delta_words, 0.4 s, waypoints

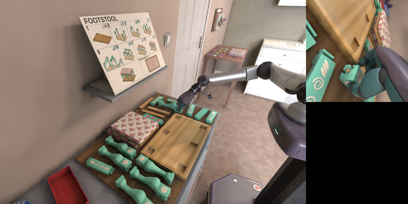R 194 607 850, -41 87 27, -56 0 -83, 21, tips 15 22 124, 15 71 126, 6 44 65, -10 41 58, -22 40 53. Base. Camera 659, 1 55 84, 100 -1 0

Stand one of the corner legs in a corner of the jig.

R left 6 up 84 away 4 tipnear 1 tipright 1 close 15t501507499i501493499m500501499r500500500l500501499
